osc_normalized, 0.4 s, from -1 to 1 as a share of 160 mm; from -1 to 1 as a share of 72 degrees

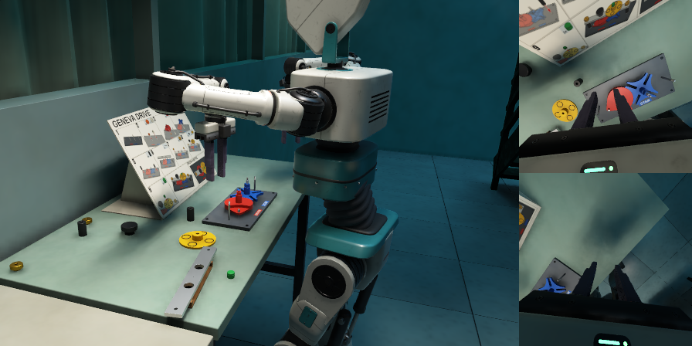R 299 -212 167, 0 0 -100, -70 -71 0, 42. L 354 171 125, 0 -1 -100, -8 -100 1, 39. Base. Camera -387 1173 541, 48 -82 -31, -86 -51 3

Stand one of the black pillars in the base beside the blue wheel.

[0.000, 0.000, 0.000, 0.000, 0.000, 0.000, 0.34, 0.160, 0.469, -0.196, -0.002, 0.004, 0.251, 0.33, 0.000, 0.000, 0.000]
